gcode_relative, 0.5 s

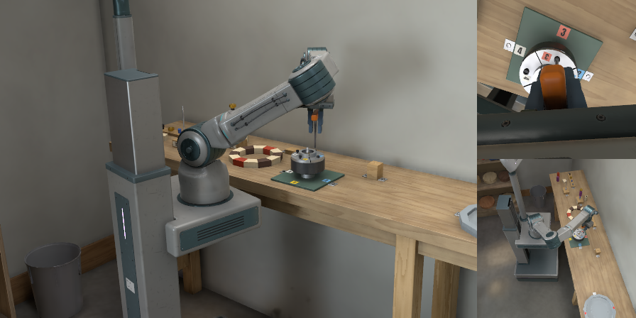R 463 -43 154, -1 1 -100, 62 -78 -2, 17. Base. Camera -892 -1448 720, 57 76 -32, 79 -61 -4

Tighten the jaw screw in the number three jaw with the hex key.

G91 G1 X-2.5 Y-0.3 Z-1.0 A0.1 B-0.8 C58.5 S0.0
